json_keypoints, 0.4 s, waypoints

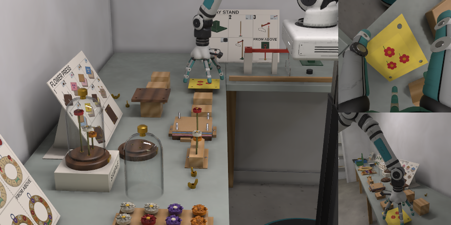R 477 -372 62, 0 0 -100, 100 0 0, 158, tips 0 -90 147, 112 -37 129, 53 73 147, -52 73 147, -111 -36 131. Base. Camera 409 1856 730, 9 -93 -35, -100 -9 -1
{"arm": {"points": [477.3, -372.4, 182.4, 388.4, -372.2, 62.3, 566.5, -372.5, 62.5], "thumb": [0.0, -89.9, 146.9], "index": [112.3, -36.6, 129.4], "middle": [52.9, 72.8, 146.7], "ring": [-52.3, 72.5, 146.6], "little": [-111.2, -35.9, 130.8]}, "base": [0.0, 0.0, 0.000]}

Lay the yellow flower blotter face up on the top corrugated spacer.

{"arm": {"points": [475.8, -365.9, 157.6, 387.2, -366.0, 37.4, 564.9, -366.4, 37.8], "thumb": [0.0, -89.3, 146.9], "index": [112.2, -36.9, 129.4], "middle": [52.5, 72.1, 146.9], "ring": [-51.9, 72.1, 147.1], "little": [-113.7, -36.5, 128.1]}}
